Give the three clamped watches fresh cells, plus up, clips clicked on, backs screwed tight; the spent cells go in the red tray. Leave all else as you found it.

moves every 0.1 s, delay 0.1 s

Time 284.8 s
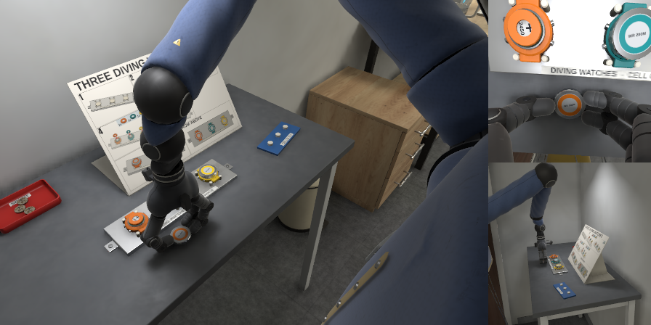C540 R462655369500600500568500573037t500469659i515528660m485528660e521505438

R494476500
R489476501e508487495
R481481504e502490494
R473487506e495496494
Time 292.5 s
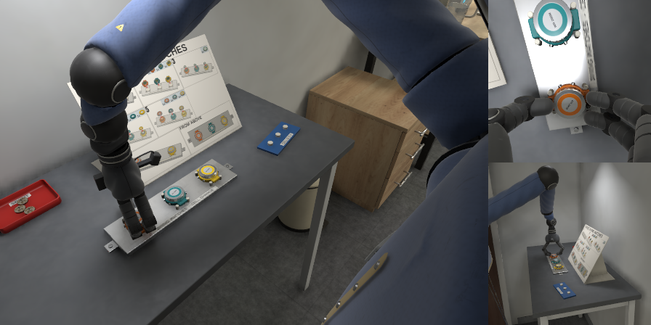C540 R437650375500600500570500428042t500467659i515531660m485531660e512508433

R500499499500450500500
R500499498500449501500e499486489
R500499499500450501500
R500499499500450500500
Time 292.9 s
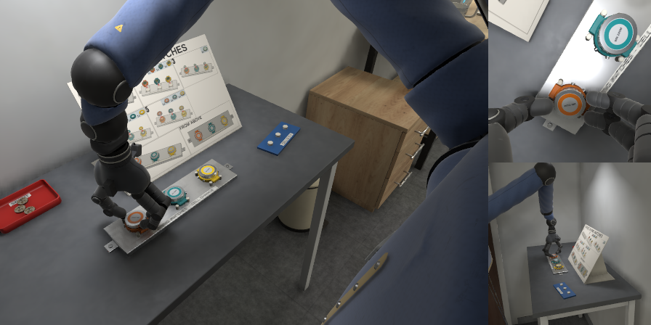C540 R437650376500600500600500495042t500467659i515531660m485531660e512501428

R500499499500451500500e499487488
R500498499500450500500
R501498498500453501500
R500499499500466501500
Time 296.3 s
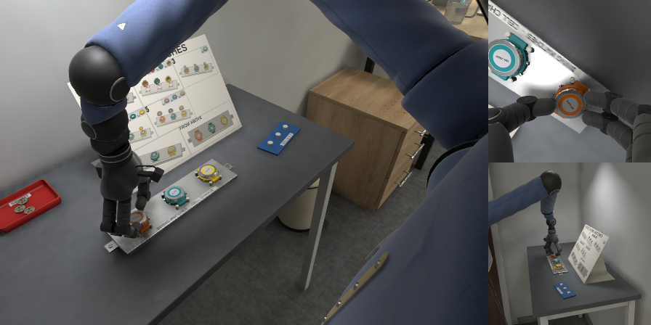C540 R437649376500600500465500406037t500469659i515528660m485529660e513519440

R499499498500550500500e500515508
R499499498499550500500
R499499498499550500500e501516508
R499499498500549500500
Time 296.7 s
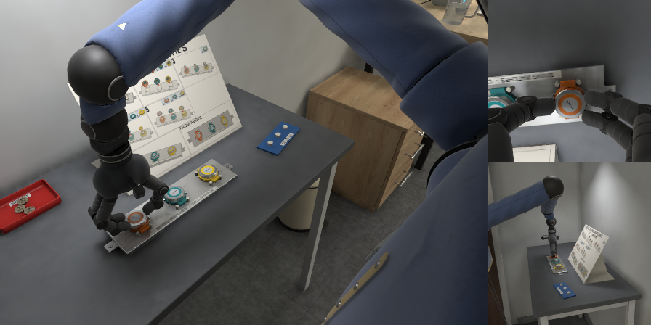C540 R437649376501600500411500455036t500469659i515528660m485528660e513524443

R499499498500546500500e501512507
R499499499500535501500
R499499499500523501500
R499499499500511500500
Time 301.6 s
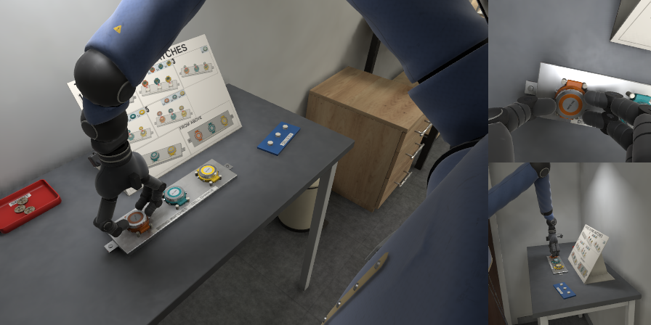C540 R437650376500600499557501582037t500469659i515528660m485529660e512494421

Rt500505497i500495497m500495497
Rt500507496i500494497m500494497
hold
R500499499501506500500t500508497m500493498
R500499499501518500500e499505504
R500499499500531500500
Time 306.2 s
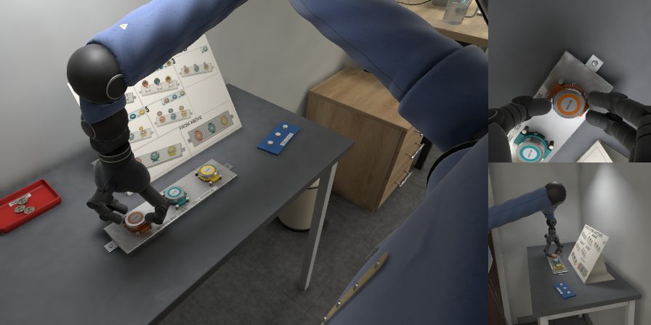C540 R437649376500600500402500517048t500464659i515534660m485534661e513529445

R500489498
R500484498e503487496
R500474498e507467489
R500464498e510460487
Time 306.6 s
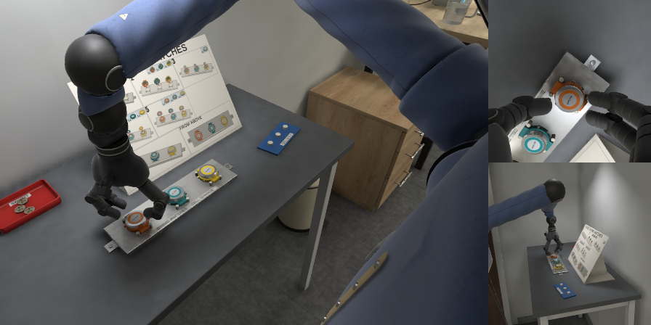C540 R437643376500600500402500517047t500464659i515534660m485534660e515521443

R501456498e513466491
R502456498e513475494
R504464496e511482496
R506473493e508487496
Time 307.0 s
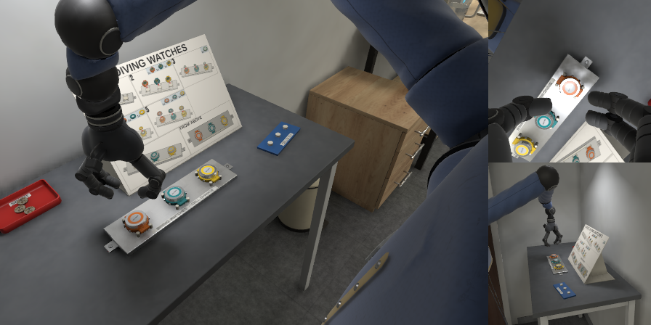C540 R438626375499600500402500517047t500464659i515534660m485534660e521509440

R507484491
R508491491
R505497494
hold
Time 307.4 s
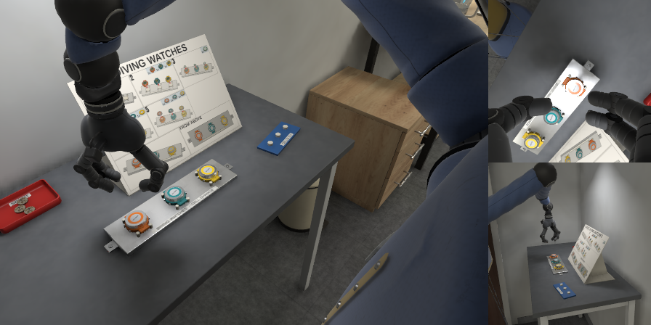C540 R440621372500600500402500517047t500464659i515534660m485534660e522506439

hold
hold
hold
hold
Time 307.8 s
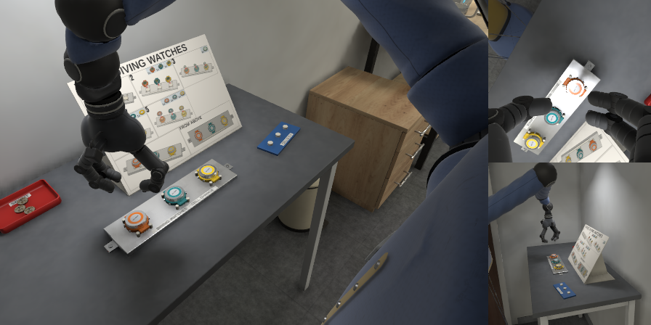C540 R440621372500600500402500517047t500464659i515534660m485534660e522506439

hold
hold
hold
hold
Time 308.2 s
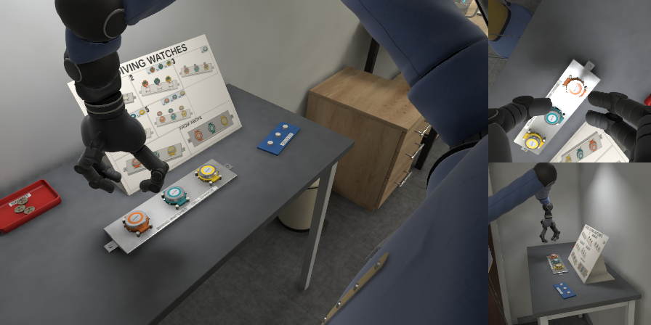C540 R440621372500600500402500517047t500464659i515534660m485534660e522506439

hold
hold
hold
hold
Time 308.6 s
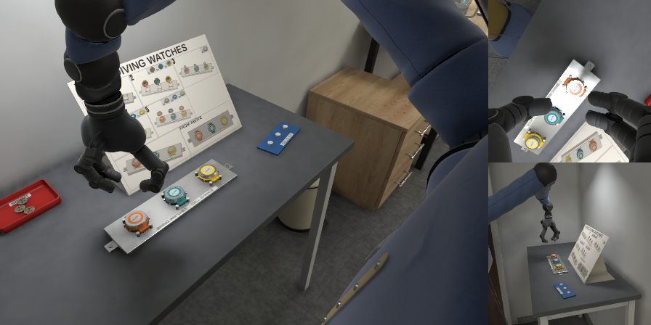C540 R440621372500600500402500517047t500464659i515534660m485534660e522506439

done
